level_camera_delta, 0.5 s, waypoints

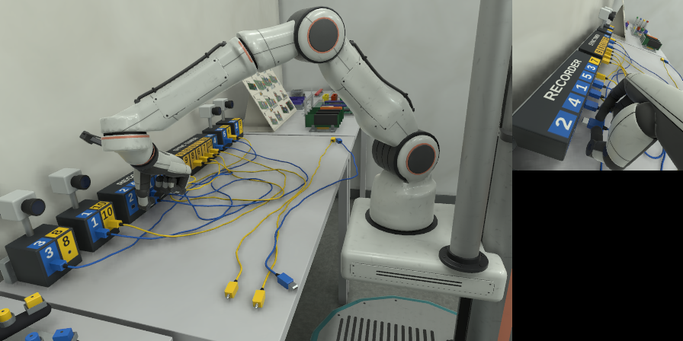R -292 397 854, -25 95 18, 41 -6 91, 1, tips 24 50 154, 26 82 157, 9 64 89, -15 61 79, -31 59 72. Base. Camera 429, -3 36 93, 100 8 0

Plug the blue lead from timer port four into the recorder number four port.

R496499501499501502499t501512494i502488494m500500500r500500500l501500501 B500500500
